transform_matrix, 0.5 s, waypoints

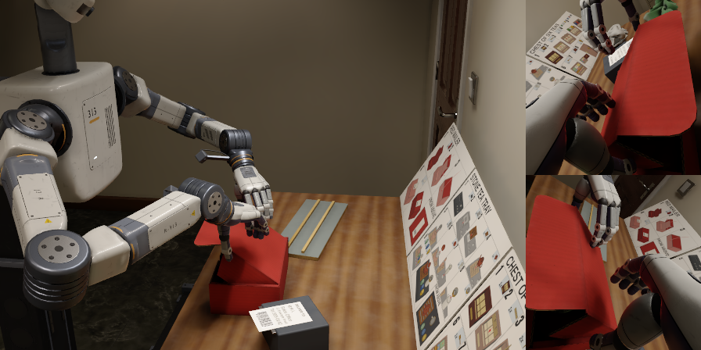R 456 -60 174, 8 21 -97, 40 89 23, 73, tips 16 3 125, 21 91 125, 4 91 125, -12 89 122, -28 91 108. L 439 129 142, 11 -21 -97, -49 84 -24, 72, tips 15 -4 124, 21 -92 125, 4 -90 125, -13 -86 122, -28 -87 109. Base. Camera 722 -1237 786, -17 92 -35, 99 17 -2
right matrix: -0.913 0.400 0.079 0.456 0.408 0.887 0.215 -0.060 0.016 0.228 -0.973 0.174; gripper: 0.073; thumb: 0.016 0.003 0.125; index: 0.021 0.091 0.125; middle: 0.004 0.091 0.125; ring: -0.012 0.089 0.122; little: -0.028 0.091 0.108
left matrix: -0.866 -0.487 0.110 0.439 -0.499 0.840 -0.214 0.129 0.012 -0.240 -0.971 0.142; gripper: 0.072; thumb: 0.015 -0.004 0.124; index: 0.021 -0.092 0.125; middle: 0.004 -0.090 0.125; ring: -0.013 -0.086 0.122; little: -0.028 -0.087 0.109
base: 0.000 0.000 0.000

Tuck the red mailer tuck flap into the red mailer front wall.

right matrix: -0.627 0.771 0.109 0.418 0.779 0.617 0.111 -0.006 0.018 0.154 -0.988 0.201; gripper: 0.077; thumb: 0.015 0.001 0.125; index: 0.022 0.092 0.125; middle: 0.004 0.093 0.125; ring: -0.012 0.092 0.122; little: -0.028 0.094 0.108
left matrix: -0.866 -0.487 0.110 0.437 -0.500 0.840 -0.213 0.129 0.011 -0.240 -0.971 0.141; gripper: 0.076; thumb: 0.015 -0.001 0.124; middle: 0.004 -0.092 0.125; ring: -0.013 -0.093 0.122; little: -0.028 -0.095 0.107
